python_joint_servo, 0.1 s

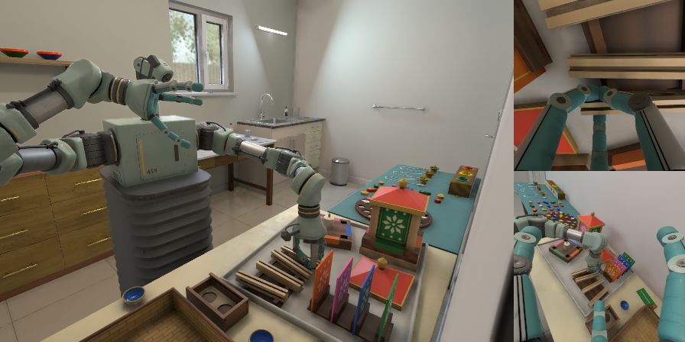R joints 97 44 -45 136 -122 76 -50, 403 -34 465, 53 80 -28, 77 -60 -23, 142, tips 0 -82 147, 71 41 147, -71 41 147. L joints 75 30 -73 77 107 -111 106, 612 199 39, 12 0 -99, -90 -43 -10, 10, tips 0 5 146, 5 -3 146, -25 -14 146. Torso joints 326. Base. Camera 1003 -358 521, -71 63 -30, 66 75 1
right.servo_j([1.694, 0.772, -0.789, 2.376, -2.123, 1.327, -0.865])
right.gripper.move(0.142)
right.move_thumb(0.000, -0.082, 0.147)
right.move_index(0.071, 0.041, 0.147)
right.move_middle(-0.071, 0.041, 0.147)
left.servo_j([1.308, 0.522, -1.266, 1.349, 1.861, -1.944, 1.852])
left.gripper.move(0.010)
left.move_thumb(0.000, 0.005, 0.146)
left.move_index(0.005, -0.003, 0.146)
left.move_middle(-0.025, -0.014, 0.146)
torso.move(0.326)
base.move(0.000, 0.000, 0.000)

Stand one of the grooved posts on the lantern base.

left.servo_j([1.347, 0.524, -1.273, 1.356, 1.909, -1.978, 1.878])
left.gripper.move(0.023)
left.move_thumb(0.000, -0.019, 0.128)
left.move_index(-0.025, 0.014, 0.118)
left.move_middle(0.010, 0.006, 0.124)
